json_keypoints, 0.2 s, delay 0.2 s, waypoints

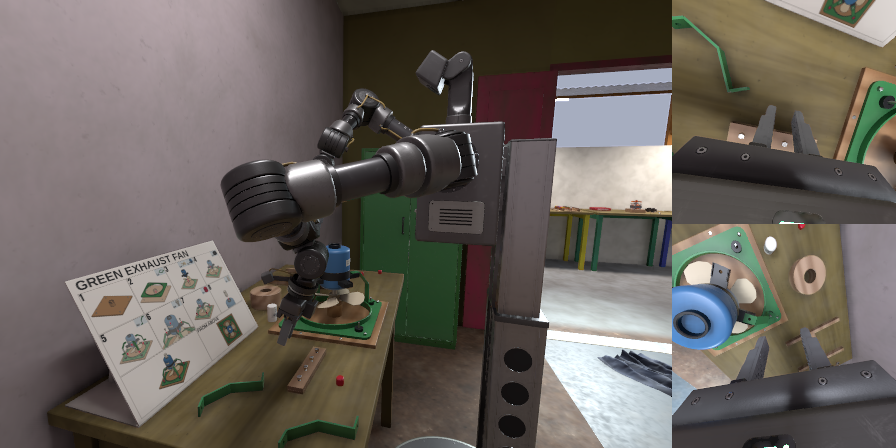R 507 -47 298, 24 -6 -97, 97 -7 25, 45. L 414 308 82, 34 0 -94, 11 -99 3, 24. Base. Camera 51 950 459, 34 -93 -14, -94 -34 0
{"right": {"points": [478.3, -40.2, 414.7, 475.8, -44.5, 290.4, 539.0, -49.3, 306.5]}, "left": {"points": [373.0, 307.1, 194.5, 416.4, 285.8, 82.5, 411.7, 329.4, 81.0]}, "base": [0.0, 0.0, 0.000]}

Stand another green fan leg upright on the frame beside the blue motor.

{"right": {"points": [476.1, -18.8, 413.1, 480.8, -20.9, 288.8, 541.5, -6.3, 308.1]}, "left": {"points": [425.8, 377.9, 200.8, 448.0, 360.6, 82.1, 432.8, 401.7, 81.4]}, "base": [0.3, 0.0, 0.000]}
